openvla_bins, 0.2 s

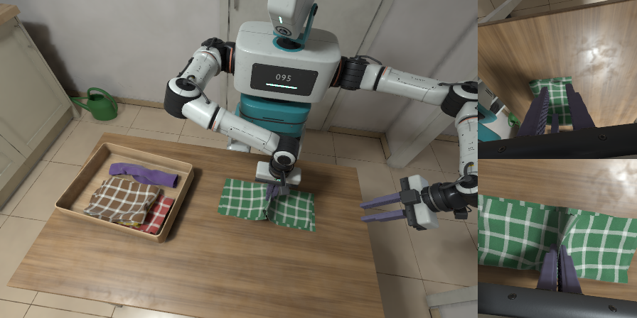R 107 131 839, -6 59 81, -98 -17 5, 3. L 381 160 723, -53 36 77, -17 84 -51, 31. Base. Camera 800, 6 -59 -80

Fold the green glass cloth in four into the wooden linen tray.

129 122 119 128 128 128 1 128 128 128 128 128 128 61 128 128 128
